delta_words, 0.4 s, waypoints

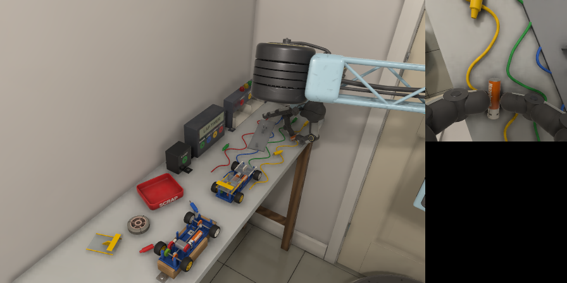R 298 719 1040, -26 96 5, -62 -20 76, 11, tips 0 -19 158, 30 124 157, 0 15 160, -30 125 157. Camera 730, 1 58 81, 100 -1 0

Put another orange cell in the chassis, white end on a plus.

R close 11t500504500i500501499m500494500r500500500
